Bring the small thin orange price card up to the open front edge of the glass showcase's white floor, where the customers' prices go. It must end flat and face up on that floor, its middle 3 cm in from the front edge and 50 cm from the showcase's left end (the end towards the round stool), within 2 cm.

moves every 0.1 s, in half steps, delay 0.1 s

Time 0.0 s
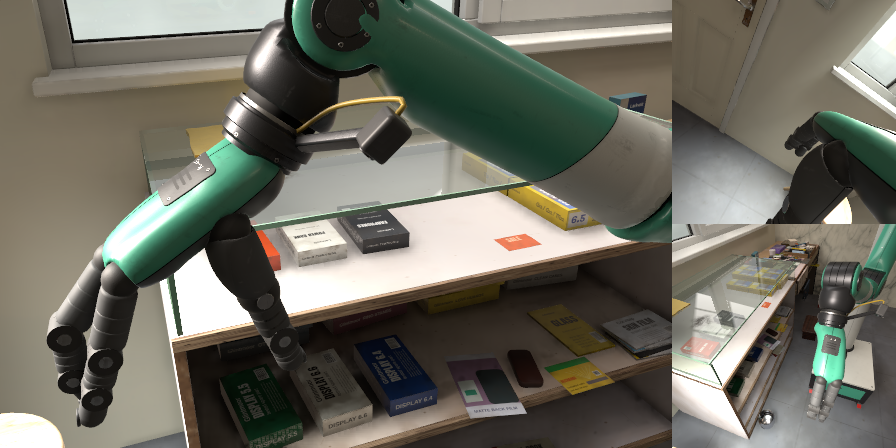C524 R472565337500600500406500465119t521486652i530630654m506630655

hold
Rt509505502i500504498m500501500
Rt546532501i502518492m500511498
Rt571569484i504529484m500528494
Rt561599459i506535476m500542485
Rt512605443i506531473m501543476
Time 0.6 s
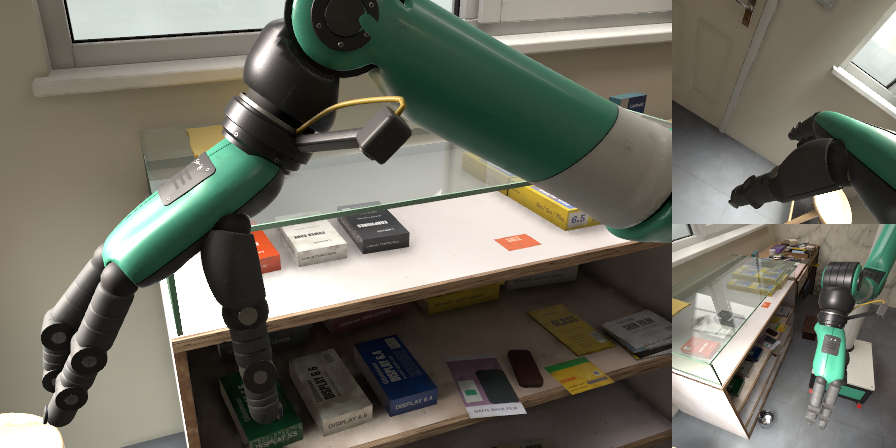C524 R472565337500600500406500465097t584534646i533652643m506652651

Rt478575455i504520481m501524484
Rt477534480i501505494m500512489
Rt487509497i501501499m500502498
Rt495495509i502491508m500466521
Rt489486517i503480515m501397518
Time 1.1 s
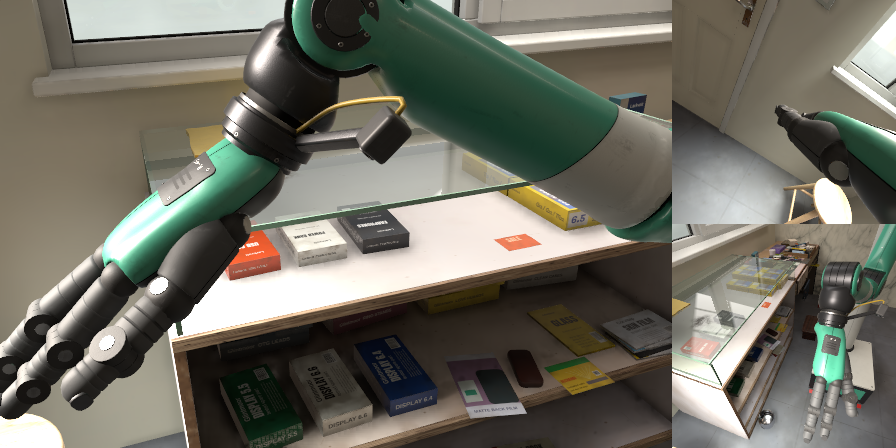C524 R472565337500600500406500465034t578624595i537672626m506684631

Rt479479519i502469521m501372467
Rt471478513i502478514m501410431
Rt480487506i501488506
Rt489493502i500492503
Rt498497500m500500492
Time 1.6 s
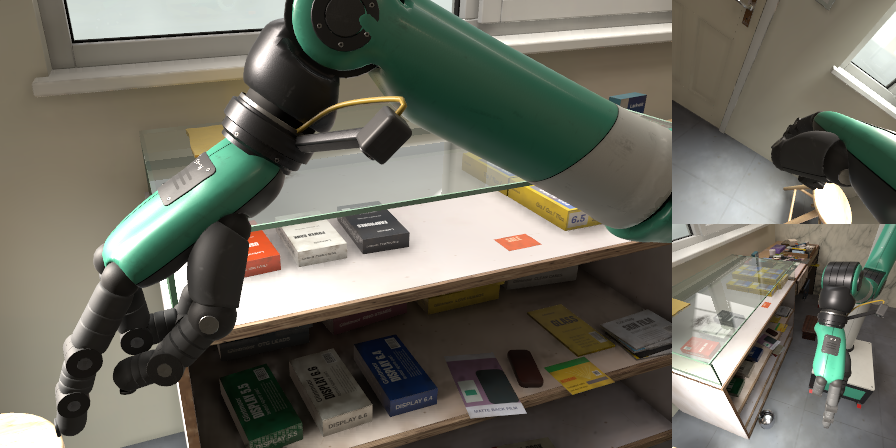C524 R472565337500600500406500465000t546598617i541640648m508549588

Rt499498500m500501493
R513502502500504500500m500501495
R533508508501510503500
R556514517502514504500
R574518526502518504500
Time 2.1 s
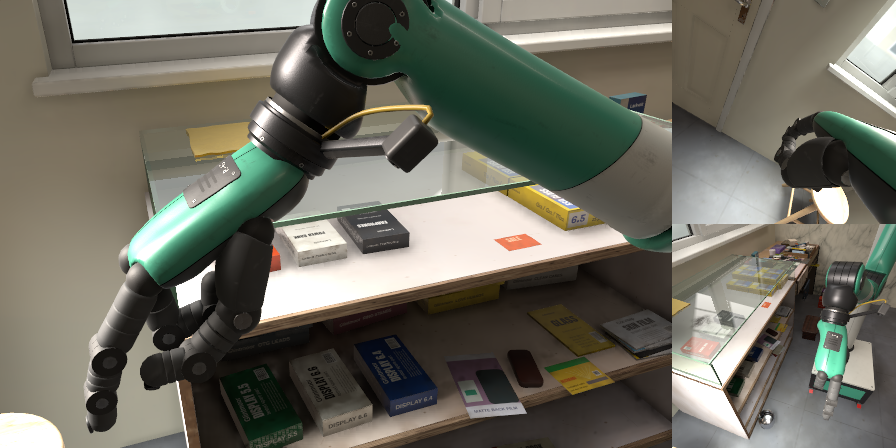C524 R477566339499600500405499470000t544596617i540636649m508550580

R583524537502522504500
R588528548504522505500
R585528556504520505500
R580528560503522502500
R578530563503522502500
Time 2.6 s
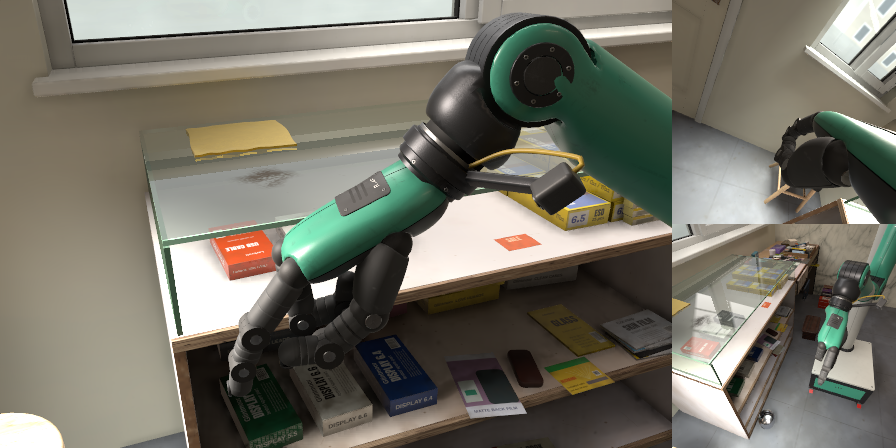C524 R500573351493600503401494489000t544596617i540636649m508550580

R574530565504520505500
R572530568502522504500
R569530569503522502500
R564530570505522503500
R563530572505522503500
